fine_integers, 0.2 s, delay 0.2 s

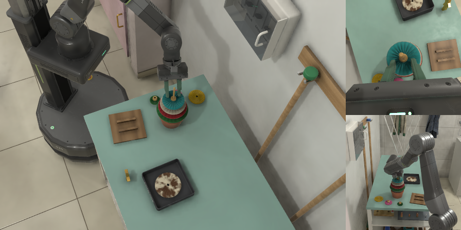R 604 -116 185, 26 -38 -89, -82 -57 0, 36. Base. Camera 887 -887 1454, -17 47 -87, 91 42 5
60416,-11625,18480,25322,-13248,6061,3554,0,0,0

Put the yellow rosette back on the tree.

60828,-7100,18926,26163,-12062,6298,8988,-10,7,-1
